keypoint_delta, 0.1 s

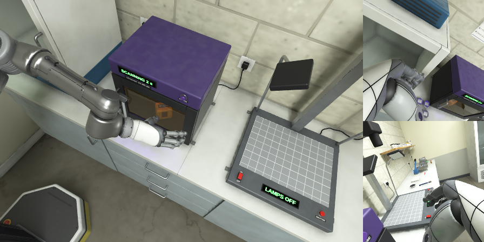R 14 641 379, 56 59 59, 76 -8 -64, 104, tips 9 -11 133, 25 112 135, 7 113 135, -12 113 131. L -640 413 591, 81 51 -27, -9 -35 -93, 104, tips 9 10 133, 25 -112 135, 6 -113 135, -11 -113 131. Camera 1021, 7 84 53, 100 -9 0

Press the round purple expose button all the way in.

done
